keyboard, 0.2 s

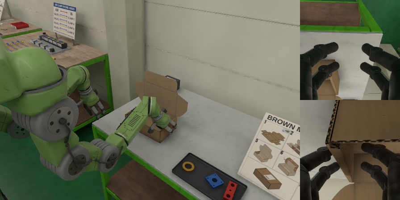R 98 761 909, 41 83 39, -75 5 66, 37, tips 18 -26 147, 18 26 147, -18 26 147, -18 -26 147. L -274 682 926, 17 97 18, -75 0 67, 37, tips 18 26 147, 18 -27 147, -18 -26 147, -18 26 146. Base. Camera 1614, 0 54 84, 100 0 0

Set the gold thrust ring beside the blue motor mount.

R> r29 s1 L> x1
